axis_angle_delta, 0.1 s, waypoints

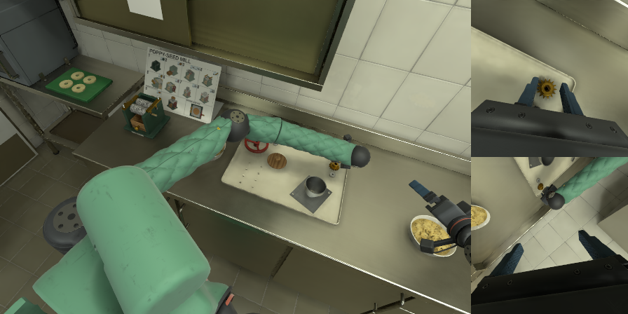R 603 -492 414, 80 34 -50, -6 87 49, 110. L 939 -273 64, 53 23 -82, 39 -92 0, 44. Base. Camera 35 -197 999, 55 28 -79, 51 -86 5

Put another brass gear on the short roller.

right position: 0.0 -0.1 0.0; rotation: 0.35 0.93 0.11 0.4
left position: -0.2 0.3 -1.5; rotation: -0.02 -0.01 -1.00 12.7
base: 0.0 0.0 0.0
